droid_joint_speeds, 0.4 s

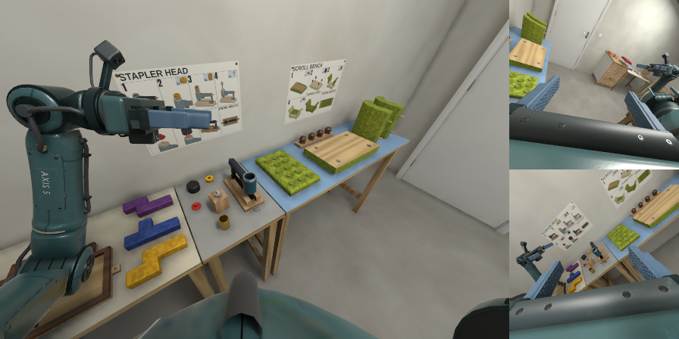R joints 140 132 -53 138 -44 89 31, 172 -355 514, 88 37 -30, 23 -88 -42, 110. L joints 43 25 -7 121 -80 77 1, 400 68 471, 12 -98 -14, -93 -16 32, 110. Torso joints 473. Base. Head -3 40. Camera 115 -5 591, 76 -4 -64, -5 -100 0

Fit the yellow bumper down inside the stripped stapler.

[0.00, 0.00, 0.00, 0.00, 0.00, 0.00, 0.00, 0.00, 0.00, 0.00, 0.00, 0.00, 0.00, 0.00, 0.00, 0.00, 0.000, 0.066, -0.059, -0.261, 0.00, 0.00]
